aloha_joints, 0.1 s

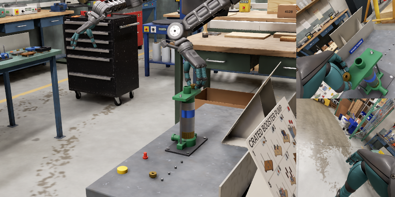R joints 68 44 -80 99 -138 67 -119, 612 -174 291, 0 0 -100, 100 0 0, 96, tips 15 -12 123, 21 106 124, 4 106 125, -13 107 122. L joints 45 104 -81 122 -123 85 -31, 248 589 240, 1 0 -100, 48 -87 0, 29, tips 15 -25 124, 24 -68 125, 6 -69 126, -10 -42 57. Torso joints 470. Base. Camera 769 2034 663, -21 -93 -30, -97 23 -2
[0.788, 1.815, -1.418, 2.128, -2.153, 1.491, -0.536, 0.30, 0.015, -0.025, 0.124, 0.024, -0.068, 0.125, 0.006, -0.069, 0.126, -0.010, -0.042, 0.057, 1.183, 0.775, -1.392, 1.729, -2.413, 1.163, -2.073, 1.00, 0.015, -0.012, 0.123, 0.021, 0.106, 0.124, 0.004, 0.106, 0.125, -0.013, 0.107, 0.122, 0.470, 0.000, 0.000, 0.000]

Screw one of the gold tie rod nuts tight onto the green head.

[0.824, 1.712, -1.373, 1.949, -1.864, 1.657, -0.245, 0.31, 0.015, -0.025, 0.124, 0.024, -0.068, 0.125, 0.006, -0.070, 0.126, -0.010, -0.040, 0.064, 1.183, 0.775, -1.392, 1.730, -2.413, 1.162, -2.073, 1.00, 0.015, -0.012, 0.123, 0.021, 0.106, 0.124, 0.004, 0.106, 0.125, -0.013, 0.107, 0.122, 0.470, 0.000, 0.000, 0.000]
